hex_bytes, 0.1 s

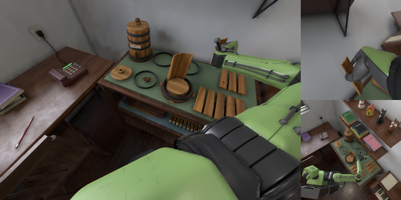R 430 347 615, 4 44 90, 95 -29 10, 20, tips 16 23 124, 15 71 125, 6 45 63, -10 43 56. Base. Camera 1326, 0 84 54, 100 0 0

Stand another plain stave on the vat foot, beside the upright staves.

85577E8548E783B7B5F25800800800800800800800800800800800800800800800
